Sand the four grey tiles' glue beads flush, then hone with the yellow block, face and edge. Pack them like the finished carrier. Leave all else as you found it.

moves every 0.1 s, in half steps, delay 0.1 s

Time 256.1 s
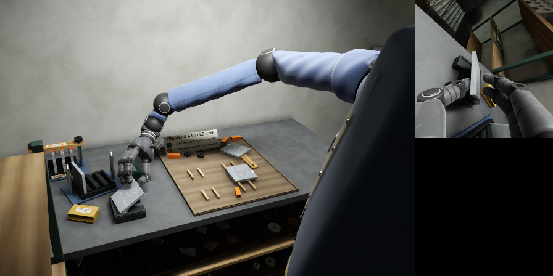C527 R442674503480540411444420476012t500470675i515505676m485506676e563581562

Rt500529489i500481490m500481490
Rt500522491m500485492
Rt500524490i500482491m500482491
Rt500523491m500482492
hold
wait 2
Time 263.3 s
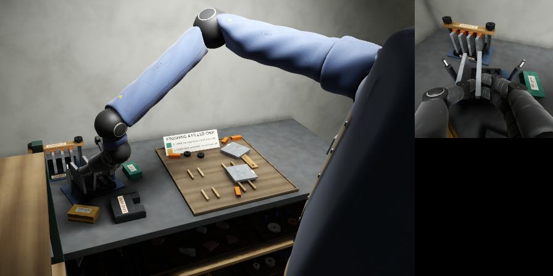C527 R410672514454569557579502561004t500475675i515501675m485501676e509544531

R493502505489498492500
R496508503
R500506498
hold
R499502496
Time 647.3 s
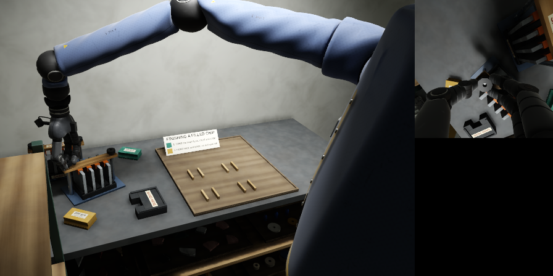C527 R389661509500600500498500600019t500477677i515521678m485516677e491529507

R500502498500452502500
R498502498500468500500t500514495m500496499
hold
Ri500487496m500500501
hold
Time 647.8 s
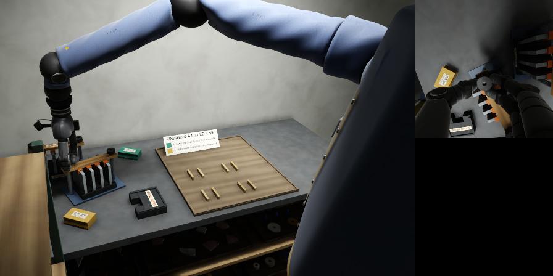C527 R389661509500600500480500598017t500477677i515521678m485513676e491527506

R495500495500506500500t500515494i500486496m500499500
R493500495500546500500m500499499
R493500495498586500500t500516494
R493500497498606502500t500515494m500497499
R494500499500612500500i500487496m500493497
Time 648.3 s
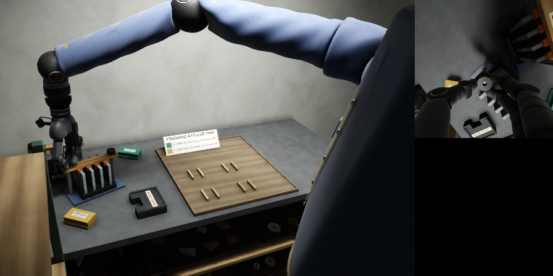C527 R389661508500600500532500595018t500478676i515522678m485514677e492532509

R494500501500614500500
R494500503500612500500
R495500505500610500500
R497500507500610500500
R501500504498608500500
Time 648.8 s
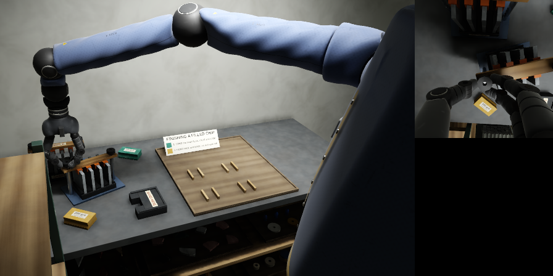C527 R387661508500600500599500512017t500478676i515522678m485514676e492543510

R503500506500608502500
R505500507500608500500
R507500507500608500500
R507500507500608500500
R509500507500604500500
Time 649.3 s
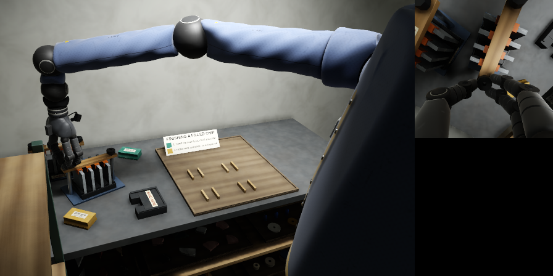C527 R386661509499600500572500431017t500478676i515521678m485514676e494551512

R511500504500602498500
R513500504500604498500
R514500502500604500500
R514500502500604500500e499522494
R516500500500604498500e494522489
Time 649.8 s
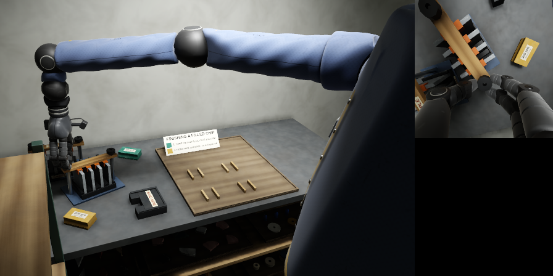C527 R386661510499600500486500401017t500478676i515522678m485514676e495557513

R516502498500600498500e494522489
R514500498500598498500e494518489
R514500496500598498500e492510487
R511500494500598498500e492508487
R509500495500598498500e492506487
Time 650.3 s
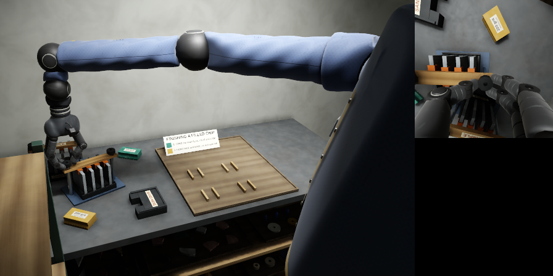C527 R388661510499600500409499459017t500479676i515523678m485515676e496559514

R509500493500598498500e492506485
R507500493500598498500e492506485
R505502491500598498500e491506481
R505500491500598500500e489506483
R503500491500598500500e489504483
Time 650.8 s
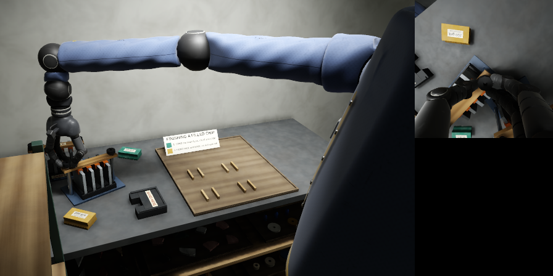C527 R389661510499600500407499538017t500479676i515522678m485514676e496559514

R501500492498598500500e487506484
R499500494498574498500e487506484
R499500494500534498500
hold
R499500496500502500500
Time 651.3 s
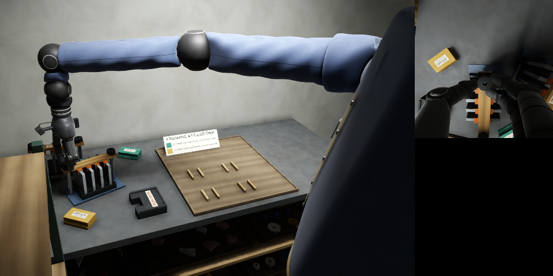C527 R389662509500600500437500578017t500478676i515522678m485514676e496559514

hold
Rt500514495i500488497m500495499
Rt500507498i500494499m500498500
R499498494t500499500i500500501m500501500
Rt500498500i500501500m500502500e490494485
Rt500497500i500503500m500503500
